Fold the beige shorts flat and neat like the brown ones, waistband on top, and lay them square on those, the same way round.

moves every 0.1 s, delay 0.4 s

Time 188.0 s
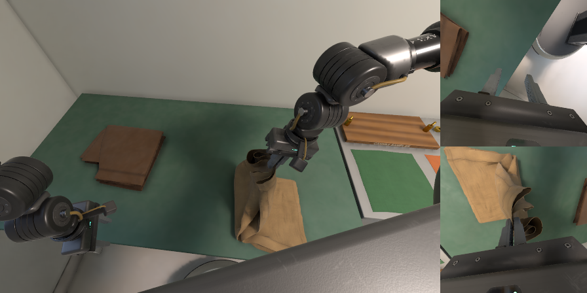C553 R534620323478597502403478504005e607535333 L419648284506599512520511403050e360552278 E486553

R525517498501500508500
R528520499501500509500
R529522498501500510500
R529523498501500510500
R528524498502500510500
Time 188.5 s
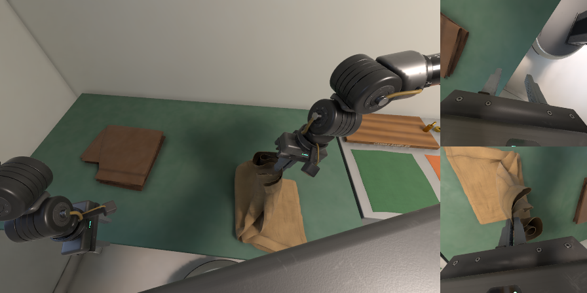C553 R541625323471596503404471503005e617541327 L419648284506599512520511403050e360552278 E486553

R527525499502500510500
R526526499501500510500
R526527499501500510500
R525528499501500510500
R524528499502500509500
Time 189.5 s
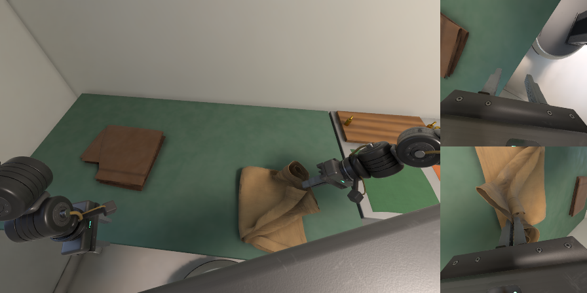C553 R569652322440580506420440501005e648557286 L419648284506599512520511403050e359552278 E486553

hold
hold
hold
hold
R502501500500500501500
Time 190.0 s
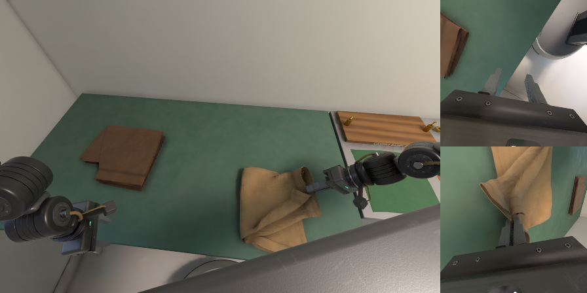C553 R573658321436577506423436501005e648558287 L419648284506599512520511403050e359552278 E486553

R504503500
R506506499501500502500
R507508499501500502500
R509511499500500502500
R509513499500500503500
R507513500
R505512500501500502500
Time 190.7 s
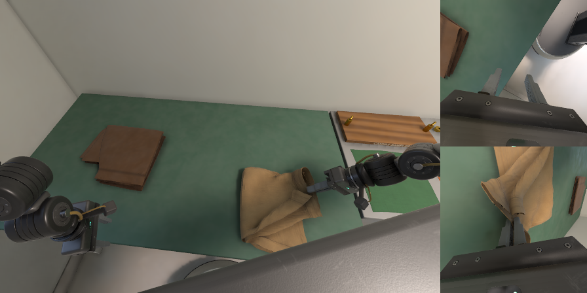C553 R574659321435576506424435501005e648558286 L419648284506599512520511403050e360552278 E486553

R503509500
R503506499500501501510
R501503500500501500506
R500501500500500500500
R500500500
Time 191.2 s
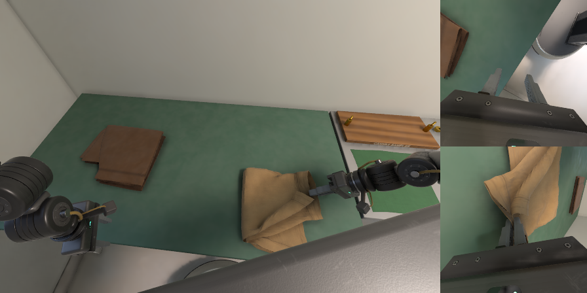C553 R578665321432573506426432500005e647561288 L419648284506599512520511403050e359552278 E486553

R500499500500500500511
hold
hold
R500500500
R500500500500500500506
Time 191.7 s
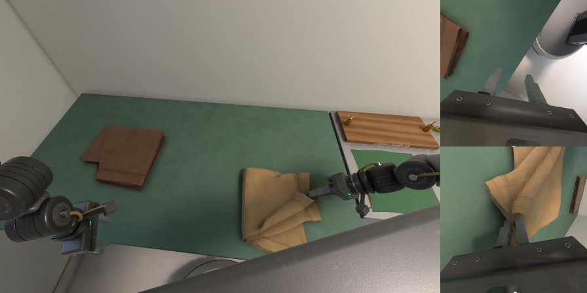C553 R578667321432573507427432501011e647561289 L419648284506599512520511403050e359552278 E486553

hold
hold
hold
R504498499
R508496499
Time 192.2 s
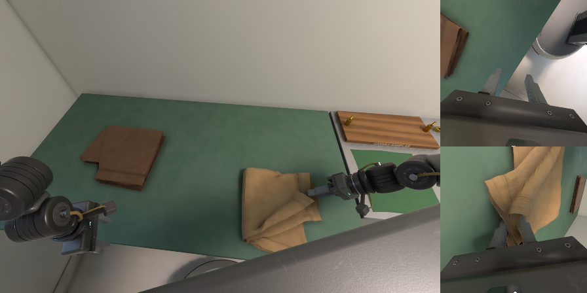C553 R578667321432573507427432501028e647561289 L419648284506599512520511403050e359552278 E486553

R514493499
R516490500499500500500
R517487500499501499500
R515485501498502497500
R508484502497503494500
R501484504495505492500
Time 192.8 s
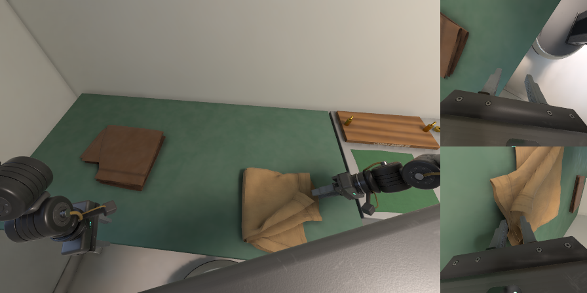C553 R582665321432573507427432501028e648560287 L419648284506599512520511403050e359552278 E486553

R497484505495506490500
R496484505495506490500
R496484505495506490500
R496485504494506491500
R496487504495505492500
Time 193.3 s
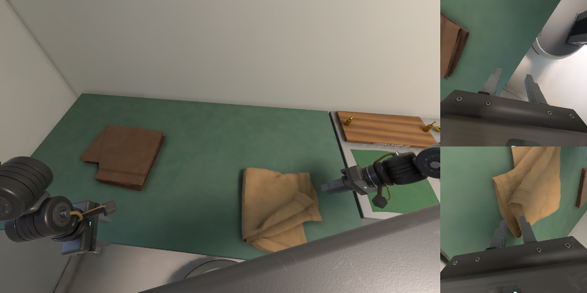C553 R587656322441580507420441510028e651555280 L419648284506599512520511403050e359552278 E486553

R497489504496504493500
R498492503497504495500
R499494502498503496500
R499497500
hold
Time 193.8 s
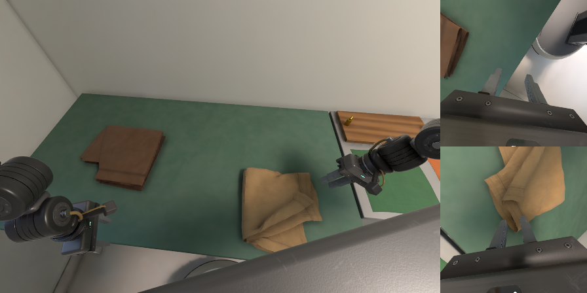C553 R585649324455589504414455523028e650554281 L419648284506599512520511403050e360552278 E486553

hold
R498501501500498499500
R495502502500496497497
R492503503500493496500
R489504503499491495500
R487505504499488493500
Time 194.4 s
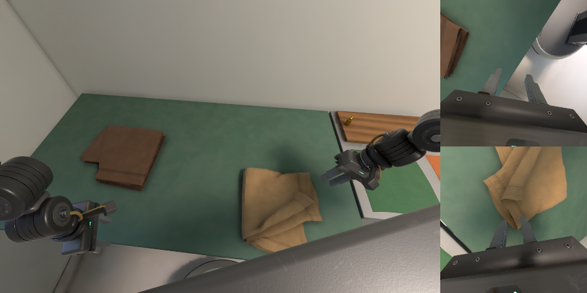C553 R585648325458591504413458526028e650554283 L419648284506599512520511403050e359552278 E486553

R484506505500486491497
R483507505500485491500e479505539
R483507505499485491500e476504540
R484506505499485491500e473503540
R484507504499485491496
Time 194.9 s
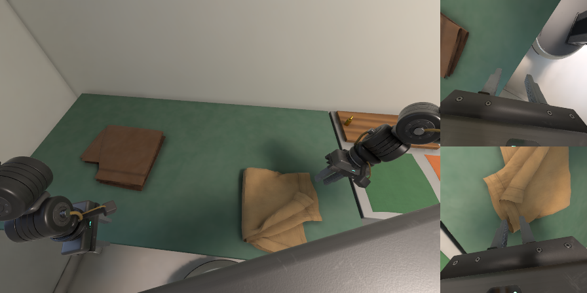C553 R579650327466594497406467512022e644556296 L419648284506599512520511403050e359552278 E486553

R483507505500485491500
R483507505500485491500
R483506505500485491500
R484507505499485491496
R485509504499486491500
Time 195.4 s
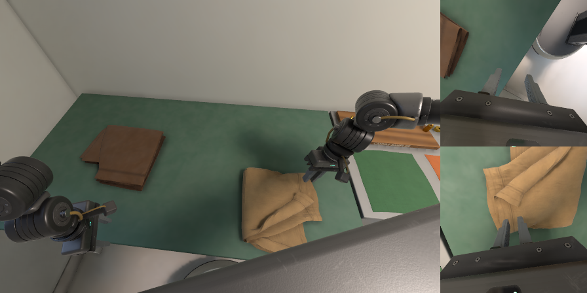C553 R572653329482598490403481488018e633558312 L419648284506599512520511403050e360552278 E486553

R486512503500487492500
R492518499500492495500
R499523497
R502523496
R502517497
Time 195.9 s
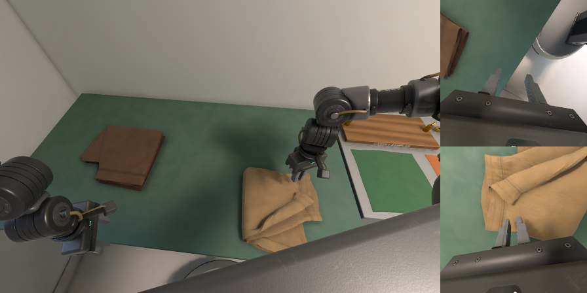C553 R563658331502599487408497461014e612562331 L419647284506599512520511403050e360552278 E486553

R501509498
hold
hold
hold
R501500498
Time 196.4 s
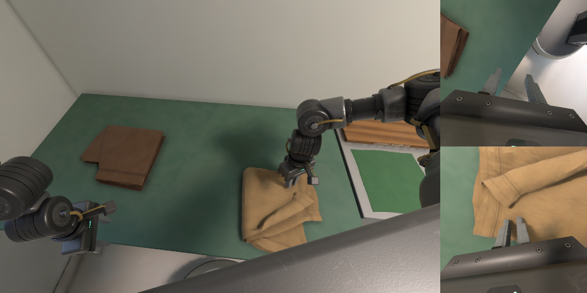C553 R562667330506599487410500457014e609567331 L419647284506599512520511403050e359552278 E486553

R502500496
R503500494
R503499492e502497499
R504499489
R506499487
